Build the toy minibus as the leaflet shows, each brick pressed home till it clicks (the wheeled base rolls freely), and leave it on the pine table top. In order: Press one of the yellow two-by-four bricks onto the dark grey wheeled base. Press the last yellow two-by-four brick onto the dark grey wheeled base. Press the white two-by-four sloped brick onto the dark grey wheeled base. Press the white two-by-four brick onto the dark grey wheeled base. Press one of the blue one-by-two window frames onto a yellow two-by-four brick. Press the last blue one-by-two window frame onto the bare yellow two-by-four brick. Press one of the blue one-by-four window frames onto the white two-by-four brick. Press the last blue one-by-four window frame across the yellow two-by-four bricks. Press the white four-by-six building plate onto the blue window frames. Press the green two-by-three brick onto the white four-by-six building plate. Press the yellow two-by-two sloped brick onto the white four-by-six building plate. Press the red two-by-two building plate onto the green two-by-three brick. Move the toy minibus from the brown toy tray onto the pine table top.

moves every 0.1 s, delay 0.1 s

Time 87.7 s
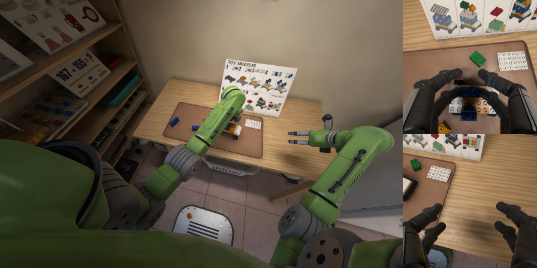C556 R611634334501582557600500499088t518448647i518551647m482551647r482449647e560609246 L537647382520586547592500461025t518520647i518480647m482478647r482521647e478610293 E515556

L499513499
L499507499
L499503499m500512496r500488496
L499500499
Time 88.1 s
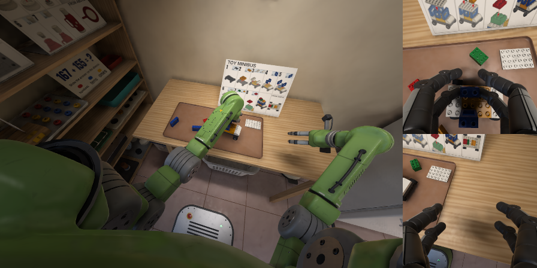C556 R611634334501582557600500499088t518448647i518551647m482551647r482449647e560609246 L537652382520586547592500461025t518520647i518480647m482479647r482522647e478612292 E515556

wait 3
L498501500r500487496
L498502500m500513496
L499502499
L499502499
